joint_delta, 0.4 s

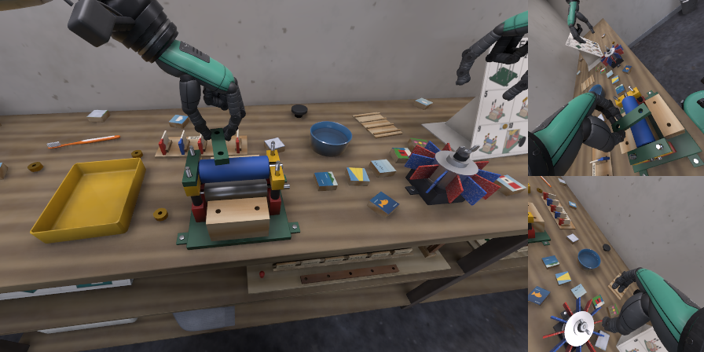R joints 115 83 -77 88 103 -83 -18, 498 -454 243, 0 0 -100, 91 42 0, 57, tips 15 11 125, 24 82 126, 6 83 126, -10 40 66, -21 40 59. L joints 121 40 -97 97 126 -63 -32, 481 27 182, -2 1 -100, -9 100 1, 16, tips 16 -31 124, 23 -62 125, 6 -62 125, -10 -43 56, -22 -42 51. Torso joints 205. Base. Head -7 36. Camera 161 -11 394, 69 -10 -71, -12 -99 2

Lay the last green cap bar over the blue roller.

R503499502500500497502501t500499500m500500500r500500500l500500500 L486343511396513519495486t503473490i498514495m499514494r500500500l500500500 T498 B500500500 E499500
